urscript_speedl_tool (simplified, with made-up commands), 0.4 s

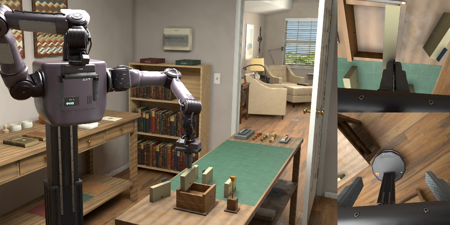R -313 235 1441, 0 100 0, -84 0 -55, 110. L 103 616 1873, 4 100 9, -90 0 44, 2. Base. Camera 1650, 0 19 98, 100 -1 0

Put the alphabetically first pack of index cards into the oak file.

right: speedl(in_tool([-0.001, 0.000, 0.000, 0.00, 0.00, 0.00]), a=5)
right: rq_move(0)
left: speedl(in_tool([-0.003, 0.005, 0.062, 0.01, 0.12, 0.00]), a=5)
left: rq_move(255)
set_base([0.000, 0.000, 0.000])
